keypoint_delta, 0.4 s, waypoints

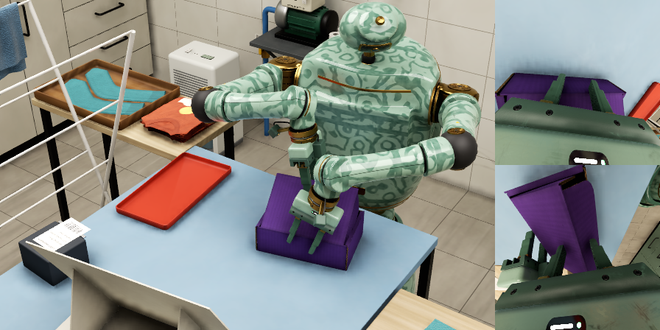R 130 1038 1532, 16 98 -15, 39 8 92, 46. L 100 1120 1408, -33 94 2, -88 -32 37, 46. Base. Camera 1186, -1 54 84, 100 2 0

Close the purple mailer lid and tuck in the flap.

R508526518486486472485504460 L500500500504502499496499503 B500500500
